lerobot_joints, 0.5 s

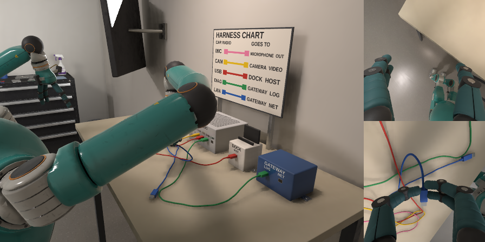R joints 142 56 -88 87 -62 100 48, 514 -110 87, -14 -7 -99, -96 -23 15, 7, tips 0 -15 130, 12 7 130, -12 12 131. L joints 141 125 -65 126 -67 111 -35, 340 419 164, 24 9 -97, 33 -94 0, 126, tips 0 75 145, 12 -74 147, -12 -74 147. Torso joints 305. Base. Camera 0 -706 432, 65 69 -31, 73 -68 0
{"right_j1.pos": 141.9, "right_j2.pos": 55.8, "right_j3.pos": -87.7, "right_j4.pos": 86.7, "right_j5.pos": -62.0, "right_j6.pos": 100.5, "right_j7.pos": 48.1, "right_grip.pos": 6, "right_thumb_x.pos": 0.0, "right_thumb_y.pos": -14.9, "right_thumb_z.pos": 129.7, "right_index_x.pos": 11.5, "right_index_y.pos": 7.5, "right_index_z.pos": 130.2, "right_middle_x.pos": -11.5, "right_middle_y.pos": 11.5, "right_middle_z.pos": 130.9, "left_j1.pos": 140.6, "left_j2.pos": 125.2, "left_j3.pos": -65.4, "left_j4.pos": 125.9, "left_j5.pos": -66.6, "left_j6.pos": 110.8, "left_j7.pos": -35.1, "left_grip.pos": 100, "left_thumb_x.pos": 0.0, "left_thumb_y.pos": 75.1, "left_thumb_z.pos": 145.4, "left_index_x.pos": 11.5, "left_index_y.pos": -74.1, "left_index_z.pos": 146.5, "left_middle_x.pos": -11.5, "left_middle_y.pos": -74.1, "left_middle_z.pos": 146.5, "t1.pos": 305.4, "forward.pos": 0.0, "left.pos": 0.0, "turn_left.pos": 0.0}

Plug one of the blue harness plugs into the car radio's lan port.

{"right_j1.pos": 141.6, "right_j2.pos": 49.7, "right_j3.pos": -92.7, "right_j4.pos": 68.8, "right_j5.pos": -58.9, "right_j6.pos": 96.2, "right_j7.pos": 89.9, "right_grip.pos": 0, "right_thumb_x.pos": 0.0, "right_thumb_y.pos": -6.5, "right_thumb_z.pos": 125.0, "right_index_x.pos": 11.5, "right_index_y.pos": 2.4, "right_index_z.pos": 127.6, "right_middle_x.pos": -11.5, "right_middle_y.pos": 3.8, "right_middle_z.pos": 126.8, "left_j1.pos": 140.6, "left_j2.pos": 125.2, "left_j3.pos": -65.4, "left_j4.pos": 125.8, "left_j5.pos": -66.6, "left_j6.pos": 110.8, "left_j7.pos": -35.1, "left_grip.pos": 100, "left_thumb_x.pos": 0.0, "left_thumb_y.pos": 75.2, "left_thumb_z.pos": 145.4, "left_index_x.pos": 11.5, "left_index_y.pos": -74.1, "left_index_z.pos": 146.5, "left_middle_x.pos": -11.5, "left_middle_y.pos": -74.1, "left_middle_z.pos": 146.5, "t1.pos": 305.4, "forward.pos": 0.0, "left.pos": 0.0, "turn_left.pos": 0.0}
